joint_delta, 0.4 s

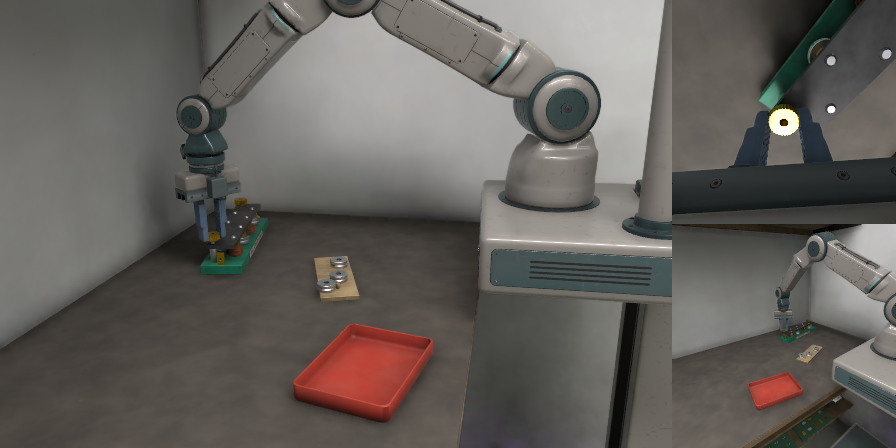R joints -13 53 -13 81 14 47 33, 664 52 878, 1 0 -100, -60 -80 0, 26. Torso joints 562. Base. Camera 169 1090 1252, 23 -92 -31, -97 -23 -3

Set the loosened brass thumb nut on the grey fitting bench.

R578496628492359503057474
